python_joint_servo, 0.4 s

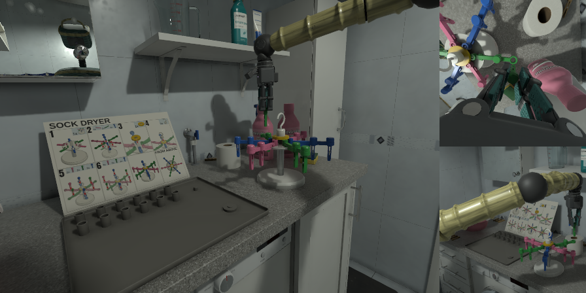R joints 123 50 45 73 115 80 -34, 853 -537 267, 0 -1 -100, 72 -69 1, 20. Torso joints 753. Base. Camera 326 224 307, 71 -67 -22, -69 -72 -5
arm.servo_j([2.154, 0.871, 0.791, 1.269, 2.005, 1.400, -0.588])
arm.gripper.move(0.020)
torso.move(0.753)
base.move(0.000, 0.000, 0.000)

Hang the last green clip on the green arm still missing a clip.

arm.servo_j([2.111, 0.858, 0.789, 1.270, 2.001, 1.360, -0.574])
arm.gripper.move(0.000)
